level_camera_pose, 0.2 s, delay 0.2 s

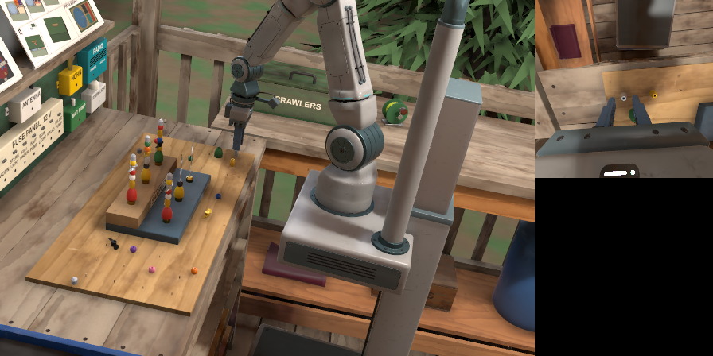R 26 809 1650, 0 100 0, -16 0 -99, 30. Base. Camera 865, 7 48 87, 99 -14 0
R507702663500600500484500401030 B500500500

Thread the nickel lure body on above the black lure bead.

R507706663500600500484500401030
